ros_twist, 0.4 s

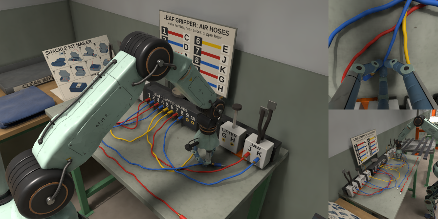R 530 -55 17, -1 -1 -100, 61 79 -1, 5, tips 0 -11 148, 9 5 148, -9 5 147. Base. Camera -113 -495 752, 59 60 -54, 72 -70 0

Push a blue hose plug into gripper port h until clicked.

twist: {linear: {x: -0.002, y: 0.001, z: 0.008}, angular: {x: 0.00, y: 0.00, z: 0.00}}
gripper: {position: 0.032}
thumb: {thumb_x: 0.000, thumb_y: -0.055, thumb_z: 0.008}
index: {index_x: 0.054, index_y: 0.031, index_z: 0.015}
middle: {middle_x: -0.056, middle_y: 0.031, middle_z: 0.015}
cmd_vel: {linear: {x: 0.000, y: 0.000}, angular: {z: 0.000}}
